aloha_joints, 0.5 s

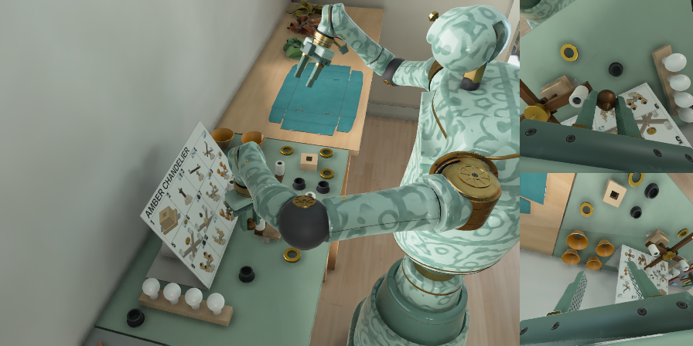R joints 42 52 -2 107 126 -135 33, 481 -366 324, 35 33 -88, -68 73 0, 64. L joints 100 34 -107 92 119 -90 44, 508 174 194, 1 0 -100, 64 77 1, 28. Torso joints 359. Base. Camera 247 920 1047, 22 -72 -66, -96 -27 -3
[1.753, 0.596, -1.864, 1.614, 2.081, -1.567, 0.768, 0.26, 0.730, 0.902, -0.037, 1.872, 2.198, -2.354, 0.584, 0.58, 0.359, 0.000, 0.000, 0.000]

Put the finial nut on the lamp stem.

[1.846, 0.245, -1.984, 1.447, 2.209, -1.451, 1.687, 0.00, 0.733, 0.905, -0.039, 1.874, 2.201, -2.354, 0.587, 0.58, 0.358, 0.000, 0.000, 0.000]
